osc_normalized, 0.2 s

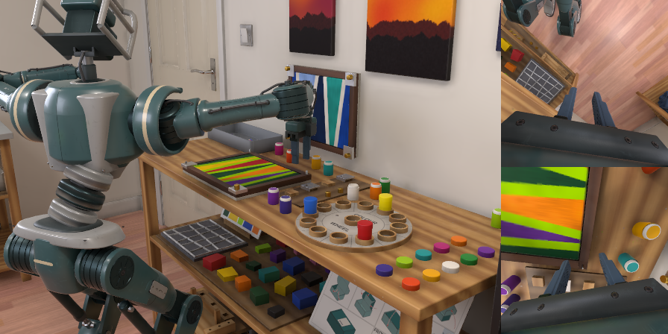R 448 -437 73, -1 1 -100, 98 -20 -1, 54. L 347 299 123, 0 0 -100, 1 100 0, 30. Base. Camera -1078 -998 541, 86 42 -29, 43 -90 -3

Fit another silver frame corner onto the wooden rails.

[0.055, -0.333, -0.005, -0.003, -0.001, -0.269, 0.03, 0.000, 0.000, 0.000, 0.000, 0.000, 0.000, 0.45, 0.000, 0.000, 0.000]
